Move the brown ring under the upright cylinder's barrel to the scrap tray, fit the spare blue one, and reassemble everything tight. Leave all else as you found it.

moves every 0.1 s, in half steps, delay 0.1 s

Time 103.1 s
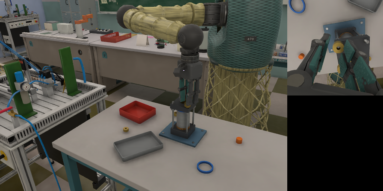C525 R536602456500600500469500595030e478537560

R500498500499600502500e499500502
R500498500500602500500
R503500499500604500500e501496498
R503498499502602501500e500500500
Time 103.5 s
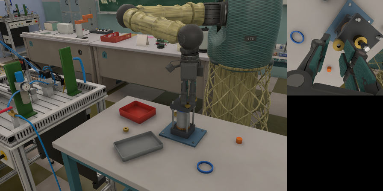C525 R536602456500600500535500594030e478536560

R502500501502602501500
R500500500500602500500e500498500
R502498501500602500500e499498502
R502500501502602501500e499498502
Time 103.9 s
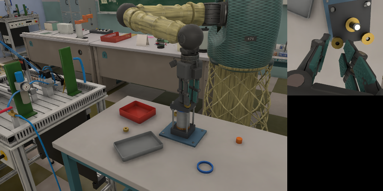C525 R536601456500600500594500534030e478536560

R503498499502602501500
R503500499500602500500e500498500
R502500501499604502500
R499500504500602500500e500502500
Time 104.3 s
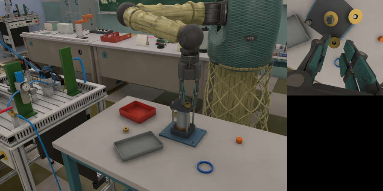C525 R536602456500600500591500459030e478535560

R499498504500602500500
R500502507500602500500e498502503
R500504507500602500500
R500512507500586500500
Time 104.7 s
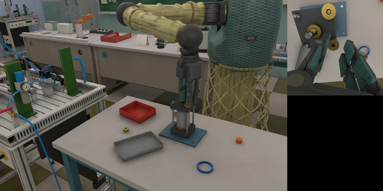C525 R536602457500600500545500411030e478535561

R499522504500562500500e499508502
R502522501502538501500e499512502
R500516500
R500504500500502500480
